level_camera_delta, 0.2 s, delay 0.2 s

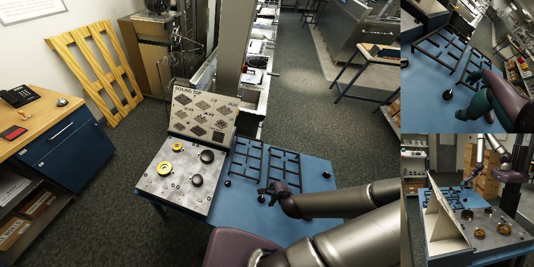R 348 765 273, -1 100 0, 40 0 91, 75, tips 15 2 125, 24 92 126, 6 92 126, -10 40 66, -21 39 60. Base. Camera 886, 0 75 66, 100 0 0

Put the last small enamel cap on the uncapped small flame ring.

R611511469500496500499t500500500i500500500m500500500r500500500l501500500 B500500500
